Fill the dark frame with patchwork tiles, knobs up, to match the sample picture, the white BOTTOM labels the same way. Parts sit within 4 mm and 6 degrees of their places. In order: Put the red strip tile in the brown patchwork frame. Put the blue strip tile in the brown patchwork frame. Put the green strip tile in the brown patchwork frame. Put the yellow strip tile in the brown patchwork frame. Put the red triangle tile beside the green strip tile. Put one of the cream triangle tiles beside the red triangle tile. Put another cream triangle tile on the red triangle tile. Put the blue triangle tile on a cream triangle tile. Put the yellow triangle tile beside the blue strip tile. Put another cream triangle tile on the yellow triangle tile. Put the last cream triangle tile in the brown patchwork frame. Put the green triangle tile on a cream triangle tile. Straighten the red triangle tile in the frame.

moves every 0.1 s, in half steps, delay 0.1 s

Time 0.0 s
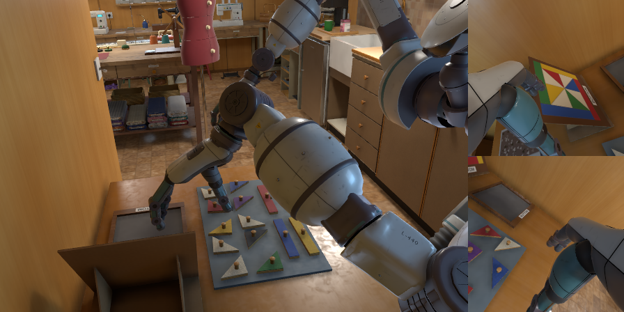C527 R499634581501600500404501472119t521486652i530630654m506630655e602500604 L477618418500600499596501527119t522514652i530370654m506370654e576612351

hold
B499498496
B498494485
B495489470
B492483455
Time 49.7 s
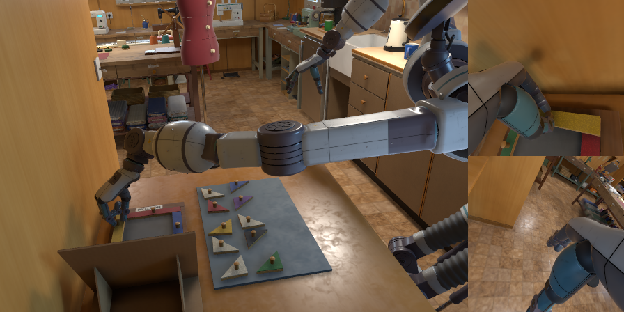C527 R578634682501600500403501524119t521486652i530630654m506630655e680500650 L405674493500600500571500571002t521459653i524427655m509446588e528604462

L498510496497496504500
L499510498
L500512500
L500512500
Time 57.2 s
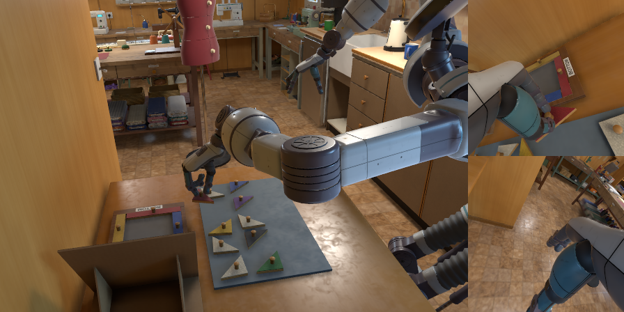C527 R578634682500600500403500524119t521486652i530630654m506630655e680500650 L465664515500600499594500533003t521461653i524428655m509446589e537596421

L416502448503558501500e530500443
L416498448504558503500e524500454
L416500448504558503500e516502470
L417502450503558501500
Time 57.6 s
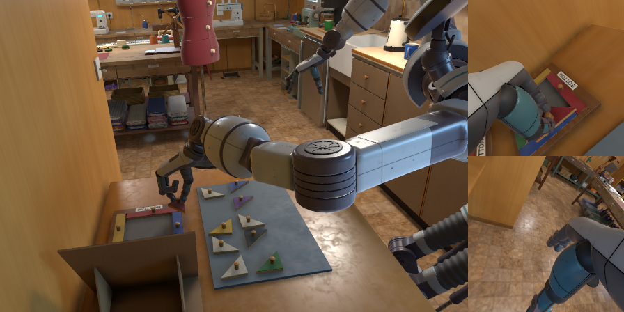C527 R578634682500600500403501524119t521486652i530630654m506630655e680500650 L448663504501600499600499493003t521461653i524428655m509446589e542595411

L420500453504554503500e504500494
L424502455504550503500e496502506
L428502458504548503500e489512519
L430508459503548501500
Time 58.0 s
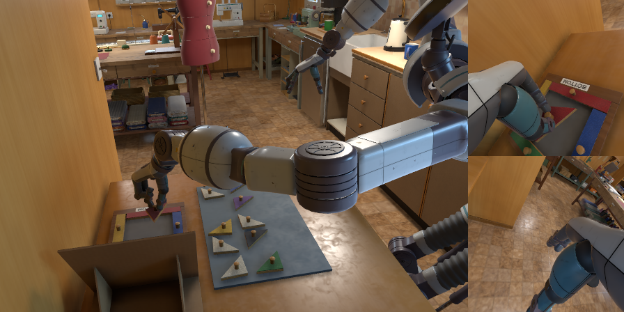C527 R578634682501600500403501524119t521486652i530630654m506630655e680500650 L432663495500600499590499456003t521461653i524428655m509446589e542594410

L433514460503544501500
L439528463501538502500
L450542471501530502500
L469546482
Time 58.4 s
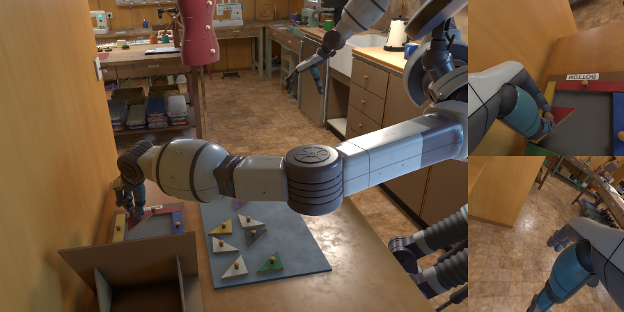C527 R578634682501600500403501524119t521486652i530630654m506630655e680500650 L418668486500600500571500430003t521461653i524428655m509446589e537604422

L485540492
L496522497
hold
hold
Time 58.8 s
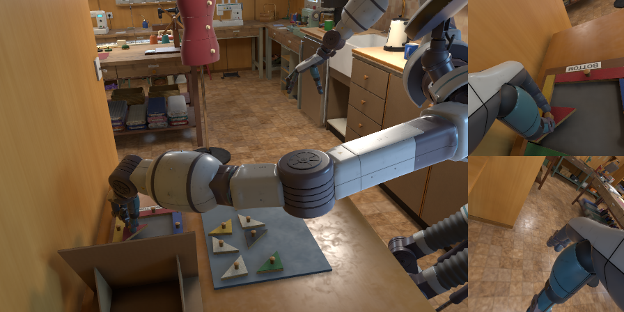C527 R578634682501600500403501524119t521486652i530630654m506630655e680500650 L416674485500600500570500429003t521461653i524428655m509446589e536607425

hold
hold
L500504500498500501500
L500508500
L500510500499500503500
